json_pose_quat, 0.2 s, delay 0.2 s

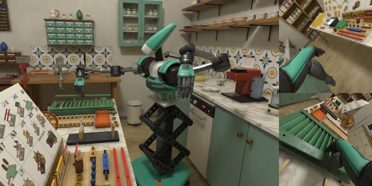R 600 -227 947, 0 1 -100, 20 98 1, 16, tips 15 27 124, 17 69 125, 6 45 63, -10 42 56, -22 42 51. L 235 567 1130, 1 0 -100, -57 -82 -1, 96, tips 15 12 123, 21 -106 124, 4 -106 125, -13 -107 122, -28 -104 102. Base. Camera 779 1340 1366, -38 -89 -25, -92 39 2
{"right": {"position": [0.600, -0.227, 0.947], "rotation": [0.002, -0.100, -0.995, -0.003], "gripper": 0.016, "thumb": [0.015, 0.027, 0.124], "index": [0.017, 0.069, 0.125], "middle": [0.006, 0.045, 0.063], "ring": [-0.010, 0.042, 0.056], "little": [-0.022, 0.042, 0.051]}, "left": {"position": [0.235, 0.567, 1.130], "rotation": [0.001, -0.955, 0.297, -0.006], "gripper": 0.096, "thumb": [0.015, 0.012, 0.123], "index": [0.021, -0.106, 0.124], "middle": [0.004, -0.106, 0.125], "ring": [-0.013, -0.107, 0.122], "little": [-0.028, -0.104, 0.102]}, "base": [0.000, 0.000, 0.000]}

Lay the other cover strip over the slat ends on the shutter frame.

{"right": {"position": [0.600, -0.228, 0.944], "gripper": 0.000, "thumb": [0.018, 0.053, 0.115], "index": [0.019, 0.042, 0.115]}}
